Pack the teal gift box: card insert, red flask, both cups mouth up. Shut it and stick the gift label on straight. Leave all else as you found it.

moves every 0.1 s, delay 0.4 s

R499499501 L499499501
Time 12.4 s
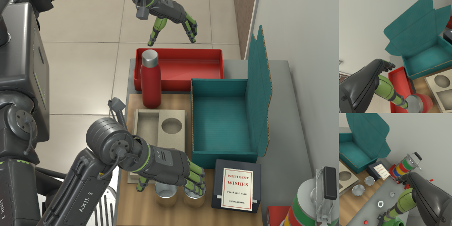C550 R498703369499600500599501517096t515488623i521606624m504606625r487607622l472604602e433700320 L501707483499600500401499483096t515512623i521394624m504394625r487393622l472396602e453674552

hold
Ri501500500r500489501l500498501
Ri502500500m501500500r500458494l502476507
Rm502500500r502437467l506446496
Rm502500500r503451448l507440468
Ri501500500l505464455
Rl501491466
Rl500501485
Rr500501495
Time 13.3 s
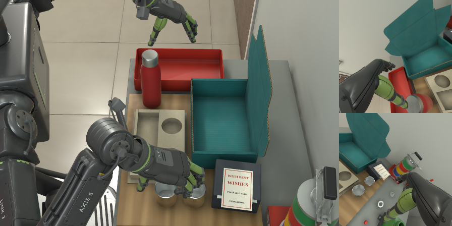C550 R499703369499600500599501517096t515488623i523605624m505606625r489548601l476560605e433700320 L501707483499600500401499483096t515512623i521394624m504394625r487393622l472396602e453674552

Rl500500497
Li501500500r500511501l500502501
Li502500500m501500500r500542494l502524507
Li502500500m502500500r502563467l506554496
Lr503549448l507560468
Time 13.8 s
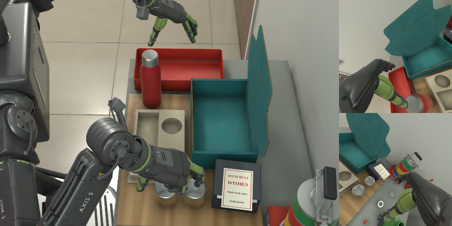C550 R499703369499600500599501517096t515488623i524605624m506606625r490540568l479539561e433700320 L501707483499600500401499483096t515512623i521394624m504394625r487393622l472396602e453674552

Lr502521458l504536455
Ll501509466
Ll500499487
Lr500499495l501500495
R498496501 L498496501r500499496l501500497
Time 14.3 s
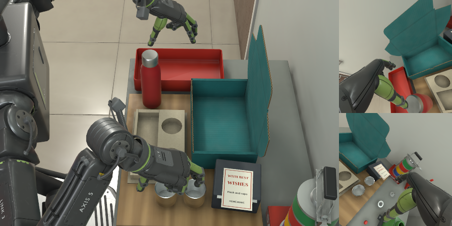C550 R499703369499600500599501517096t515488623i524605624m506606625r490540566l478539559e433700320 L501707483499600500401499483096t515512623i523394624m506394625r490460579l478460585e453674552

R498488501e499490500 L498489501r500500498e500491500
R499480501e500482500 L499481501r500500499e500482500
R499475501e499474499 L499476501e500477499
R499476502e496472498 L499477501e500479499
R499480501e499481500 L498481501e501482499
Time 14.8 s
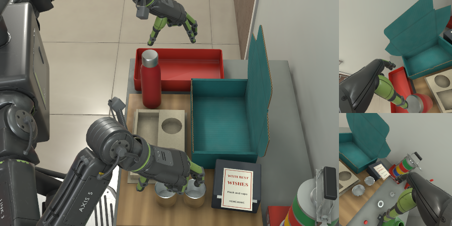C550 R498702369499600500599501517096t515488623i524605624m506606625r490540566l478539559e433699320 L501706483499600500401499483096t515512623i523394624m506394625r490460566l479461560e453674552

R499488501e505496502 L498489501e501487501
hold
hold
hold
hold
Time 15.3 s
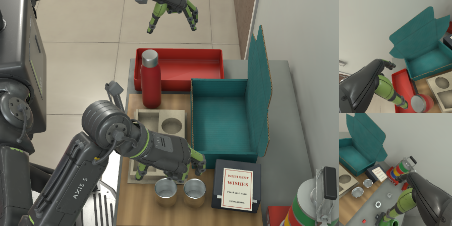C550 R498691368499600500599501516096t515488623i524605624m506606625r490540566l478539559e432687320 L501695483499600500401499483096t515512623i523394624m506394625r490460566l479461560e453663551

R498499503500498499500t500501500i500499500m500499500 L501497501498499500500t500499500i500501500m500501500
R498508516499486498500t500512501i500485501m500488500 L518494500487495502500t500495501i500507501m500505500
R499517531498472496500i500485501 L537493500474490505500
R500523542497463494500t500513501i500488500m500488500 L549499504464487509500t500494501m500505500
R500526548497458494500t500509500m500495500 L552508509459486510500t500496501i500502500m500501500
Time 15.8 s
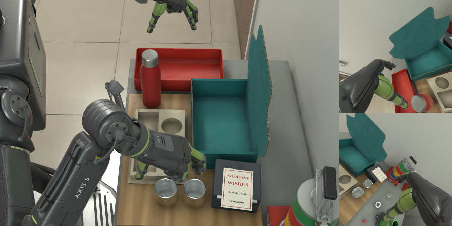C550 R498691369499600500599501517096t515488623i524605624m506606625r490540566l478539559e434688320 L501695483499600500401499483096t515512623i523395624m506394625r490460566l479461560e453662552

R499526549498456494500t500504500i500497500m500495500 L546525517458488511500t500491502i500504501m500504501r500499499l500499498
R498526549498455493500t500502500i500498500m500498500e527532523 L536542522458491512500t500499500i501500500m500502500r500499500l500499500
R498528549498456493500t500508500i500495500m500495500r500500498l501501499e530534528 L519556525462494509500t500502499e479558516
R499531550498459493500t500503500i500499500m500499500r500501500l501500500 L503562524467498505500r500500501l500500501e471559517
R499535548497465493500t500499500i500502500m500499500r500500501 L485561521472502499500i500499500e462558517
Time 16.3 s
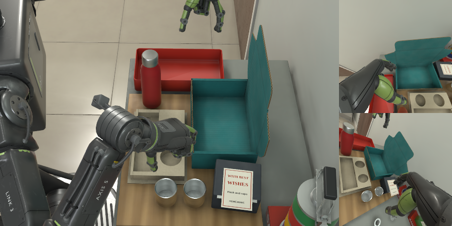C550 R499702387508600498572496570070t515505624i524588625m506592625r490540566l478539559e440699324 L523696482490583446408471472088t515504625i523402625m506400625r490460566l479461560e454674554

R499539546497473493500r500500501l500500501 L470556517476504493500e454554516
R499543542497483493500i500501500 L455545513482506486500
R498546538497492493500 L446533508487507481500
R498550534498501494500 L440519501492508477500
R499550532499506494500 L438508495496509475500
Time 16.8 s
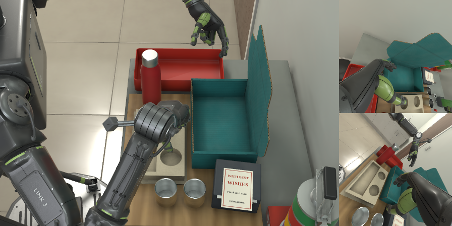C550 R500720414519598504506495600065t515508625i524587625m506588625r490540566l479539559e454716339 L526724492485535407414450495088t515505624i524402625m506402625r490460566l479461560e442704562

R500544527499507494500 L445501493499509477500
R500534520499506495500 L456499493499507482500
R500519511 L475499495499504490500
R500506503 L491499498500502497500
L499499499
